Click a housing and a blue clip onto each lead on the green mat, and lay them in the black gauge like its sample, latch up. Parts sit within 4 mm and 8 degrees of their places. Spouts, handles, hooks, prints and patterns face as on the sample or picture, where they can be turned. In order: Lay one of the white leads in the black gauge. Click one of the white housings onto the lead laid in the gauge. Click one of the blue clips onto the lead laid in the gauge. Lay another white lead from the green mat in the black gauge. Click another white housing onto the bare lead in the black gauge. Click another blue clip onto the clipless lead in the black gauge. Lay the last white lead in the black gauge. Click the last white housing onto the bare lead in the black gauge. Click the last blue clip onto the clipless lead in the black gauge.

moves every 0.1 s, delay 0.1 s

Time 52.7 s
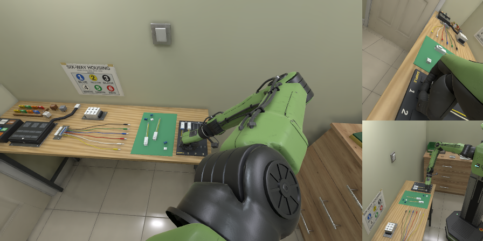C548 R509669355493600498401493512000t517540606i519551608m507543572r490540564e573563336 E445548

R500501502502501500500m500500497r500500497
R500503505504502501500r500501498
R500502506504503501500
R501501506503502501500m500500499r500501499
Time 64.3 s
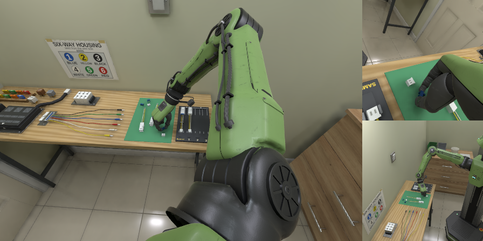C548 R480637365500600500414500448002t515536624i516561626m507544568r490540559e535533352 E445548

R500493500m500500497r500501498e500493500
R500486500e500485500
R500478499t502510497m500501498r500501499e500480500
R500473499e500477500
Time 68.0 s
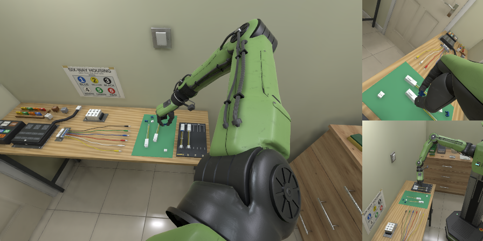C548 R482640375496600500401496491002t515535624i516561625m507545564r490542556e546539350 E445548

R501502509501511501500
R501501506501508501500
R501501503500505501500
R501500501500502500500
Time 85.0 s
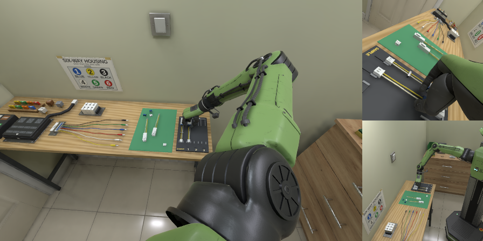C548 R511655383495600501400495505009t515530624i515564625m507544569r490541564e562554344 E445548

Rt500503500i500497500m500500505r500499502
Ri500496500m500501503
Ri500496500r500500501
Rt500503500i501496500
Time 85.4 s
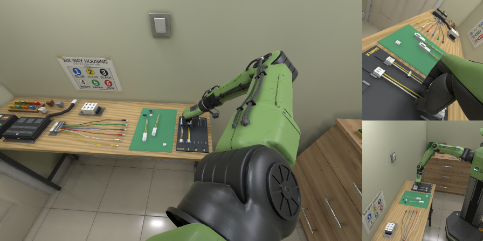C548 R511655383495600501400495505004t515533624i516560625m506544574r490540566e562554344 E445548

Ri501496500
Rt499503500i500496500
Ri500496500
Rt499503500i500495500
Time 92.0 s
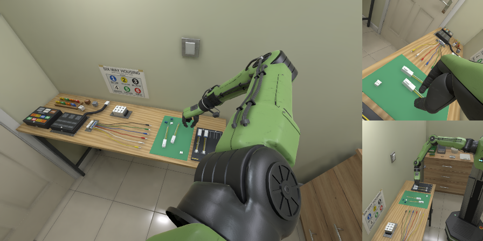C548 R512654383495600499400495504004t515532625i516560625m506544574r490540566e562553344 E445548

R502501502500503501500t500496500i499505500
R502503504501507502500t500492500i499509500
R503506506501512503500
R505507508501515503500i500505500
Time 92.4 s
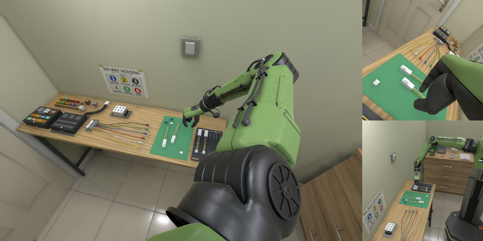C548 R512655384493600500401493511013t515527625i515566625m506544574r490540566e565556343 E445548

R506508509501517504500
R505509510502518504500
R504510510502519504500t500499500
R503510510501519504500
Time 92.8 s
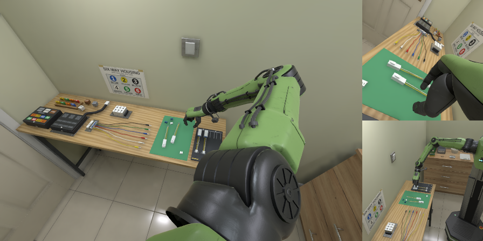C548 R514659388488599505407487535017t515525625i515569625m506544574r490540566e571563338 E445548

R502509510501519505500
R502509510501518505500
R502509510502518504500
R501509511502519504500
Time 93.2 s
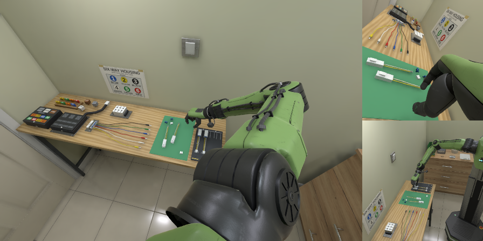C548 R515663393483598510421481559017t515524625i515569625m506544574r490540566e575572332 E445548

R500509511501519504500
R500508510501519504500
R499508510501519504500
R498508510501519504500
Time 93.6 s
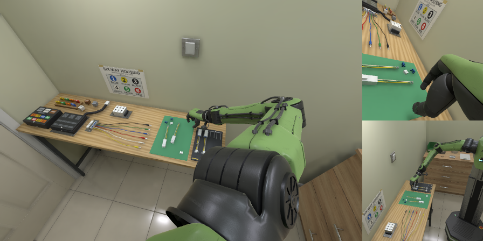C548 R515666398481597516442476578017t515524625i515569625m506544574r490540566e576582327 E445548

R498507510500519504500
R498506510500519503500
R497506510500519503500
R497506509500519503500
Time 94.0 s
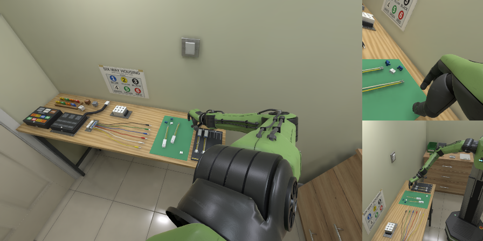C548 R515669402481596521468473591017t515524625i515569625m506544574r490540566e573592323 E445548

R497506509499518503500
R496505509499519502500
R496504508498519502500
R496503507498519502500
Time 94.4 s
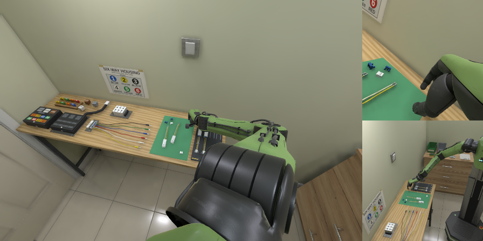C548 R513672406484596525495474597017t515524625i515569625m506544574r490540566e567601321 E445548

R496503506497519502500
R496502505497519502500
R496502504496518502500
R496501503496518502500
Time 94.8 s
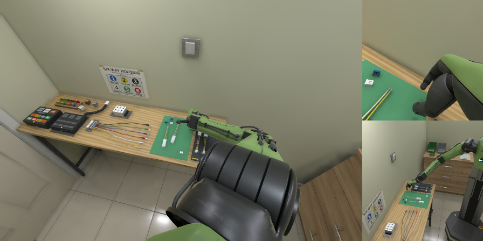C548 R512673408488596524523479595017t515524625i515569625m506544574r490540566e559608321 E445548

R495501502496518502500
R495500501495518502500
R495501500495518502500
R495501499495518502500
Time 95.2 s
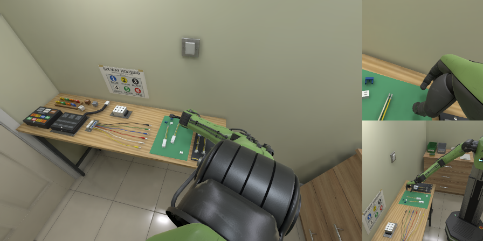C548 R510674409490597520548487587017t515524625i515569625m506544574r490540566e549612322 E445548

R494500498495518502500
R494500497494518502500
R494500496494518502500
R493500494494518502500
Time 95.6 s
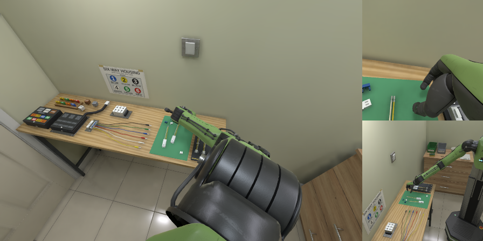C548 R508675408492599514570496572017t515524625i515569625m506544574r490540566e538614325 E445548

R493499493494518502500
R492499492494517502500
R492499492494517501500
R491499491494517501500
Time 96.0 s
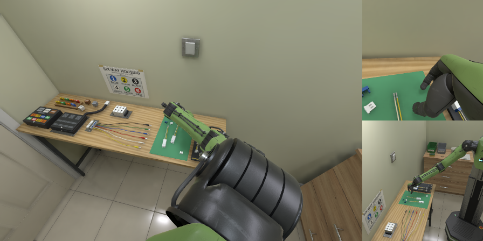C548 R504674404492599508586503551017t515524625i515569625m506544574r490540566e528613327 E445548

R490498490494517501500
R490497488494517500500
R490497487493518500500
R489497487494518499500
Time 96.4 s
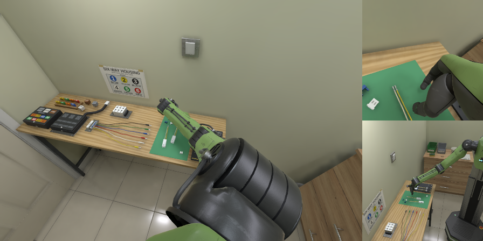C548 R500674400492600501596508527017t515524625i515569625m506544574r490540566e518611330 E445548

R489497486494517499500
R489496485494517498500
R488495484494517498500
R488495483494516497500
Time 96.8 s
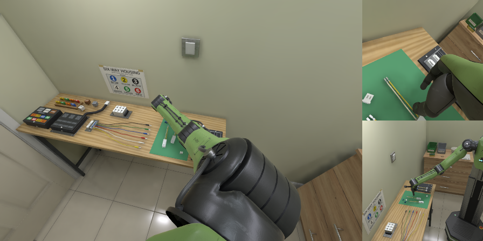C548 R495672393493600494600507501017t515524625i515569625m506544574r490540566e508607332 E445548

R489495484494515497500
R490495485495513497500
R493495488497510497500
R495496491498507498500
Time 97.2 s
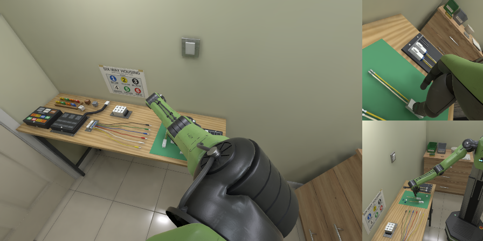C548 R491671387495599489598503481017t515524625i515569625m506544574r490540566e502604334 E445548

R497498495498503499500
hold
R500500500500500500500
hold
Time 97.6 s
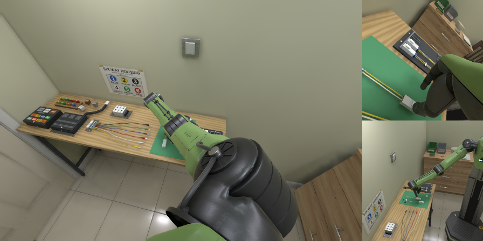C548 R490670385497599487597500475017t515524625i515569625m506544574r490540566e499602334 E445548

hold
R500505500e500505500
R500513500e500514500
R500520500e500520500
R500523500e500521500
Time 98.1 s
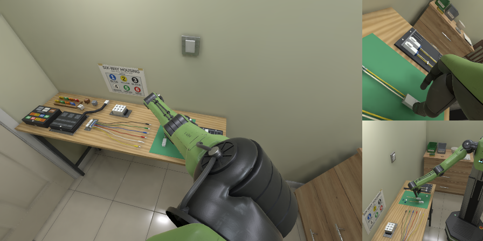C548 R490670385497599487597500475017t515524625i515569625m506544574r490540566e499602334 E445548

R500522500e500520500
R500517500e501520500
R500508500e501512500
hold
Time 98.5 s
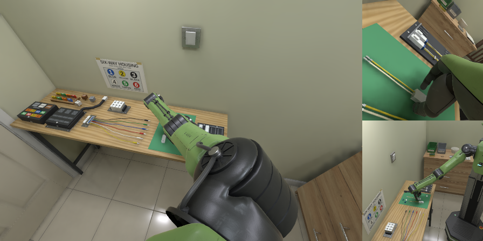C548 R490670385497599486597500475017t515524625i515569625m506544574r490540566e499602334 E445548

hold
hold
hold
Rt500505500i500497500
Rt500512500i500489500
